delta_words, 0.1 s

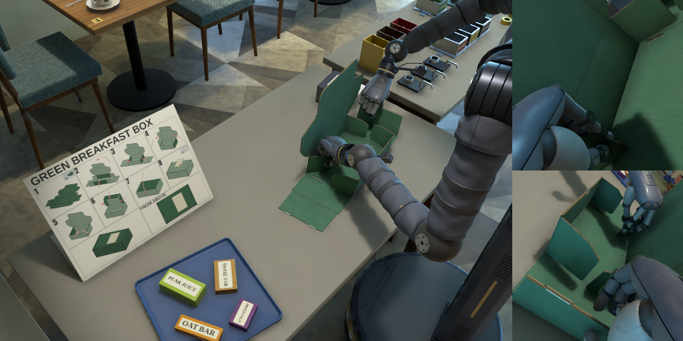R 392 1022 1227, -6 99 -8, -57 -10 -81, 15, tips 16 18 107, 19 53 108, 6 44 74, -10 40 66, -22 39 59. L 217 1030 1025, -30 93 21, 14 26 -96, 0, tips 12 -39 123, 24 -50 126, 2 -51 123, -10 -43 56, -22 -42 51. Base. Camera 1071, 0 72 69, 100 0 0

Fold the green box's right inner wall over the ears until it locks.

R away 4 tipaway 0 close 15t501518494i503489491m500500498r500500498l501501497 L down 22 near 4 tipnear 1 tipright 1 open 1t506473488i494517492m504512494r500500500l501501500 B500500500
